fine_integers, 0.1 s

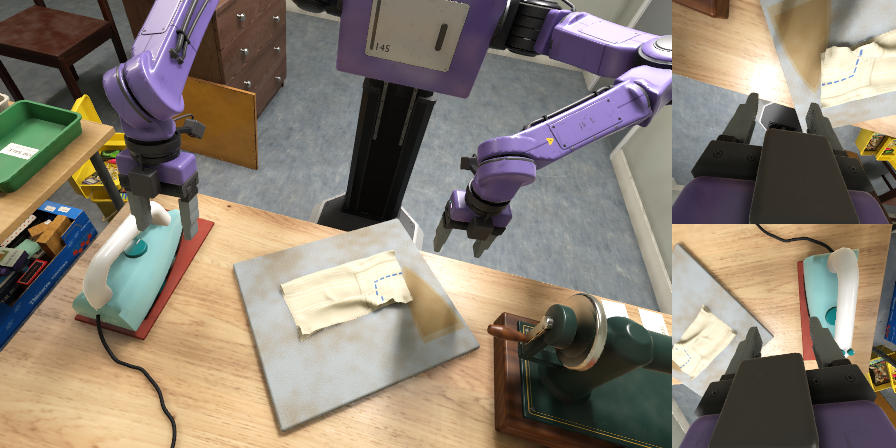R 696 -295 972, 26 3 -96, 7 -100 -1, 66. L 525 185 896, 0 0 -100, 14 -99 0, 66. Camera 1010 14 1464, -63 -9 -77, -25 97 9
69620,-29522,97163,-30898,-1003,-4141,6616,52517,18514,89633,31311,2215,7,6630

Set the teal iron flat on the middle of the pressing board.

68243,-36599,97329,-31135,-209,-3483,6616,52513,18524,89604,31345,2143,-38,6630
